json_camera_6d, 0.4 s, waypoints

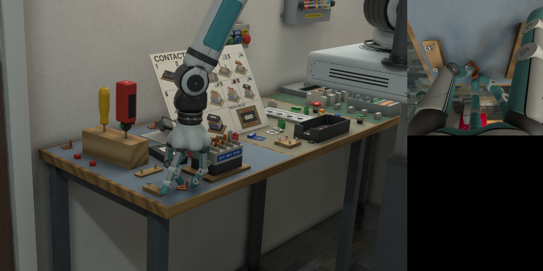R -39 110 1375, -4 95 31, 99 8 -11, 18, tips 0 -17 146, 112 -36 130, 10 14 147, -10 14 146, -113 -37 129. Base. Camera 548, 4 -95 -30
{"arm": {"position": [-0.039, 0.110, 1.375], "rotation": [0.126, -0.299, 0.946, 0.991, 0.076, -0.108], "gripper": 0.018, "thumb": [0.000, -0.017, 0.146], "index": [0.112, -0.036, 0.130], "middle": [0.010, 0.014, 0.147], "ring": [-0.010, 0.014, 0.146], "little": [-0.113, -0.037, 0.129]}, "base": [0.000, 0.000, 0.000]}

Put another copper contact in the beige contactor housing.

{"arm": {"position": [-0.039, 0.109, 1.375], "rotation": [0.118, -0.299, 0.947, 0.992, 0.075, -0.100], "gripper": 0.007, "thumb": [0.000, -0.012, 0.146], "index": [0.112, -0.036, 0.130], "middle": [0.006, 0.008, 0.146], "ring": [-0.007, 0.010, 0.146], "little": [-0.113, -0.036, 0.130]}, "base": [0.000, 0.001, 0.000]}
